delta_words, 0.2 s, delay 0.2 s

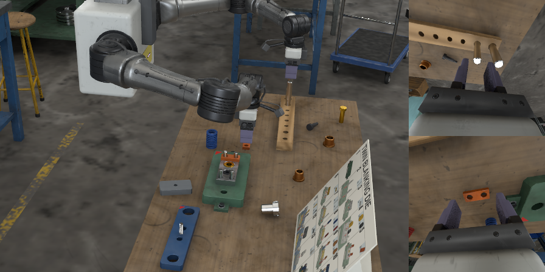R 166 957 1744, 0 100 0, -13 0 -99, 72. L 328 843 1989, -1 100 0, 15 0 99, 34. Base. Camera 1003, 1 49 87, 100 -3 0

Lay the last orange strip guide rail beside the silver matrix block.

R right 1 down 19 tipaway 0 L right 0 tipaway 0 B500500500
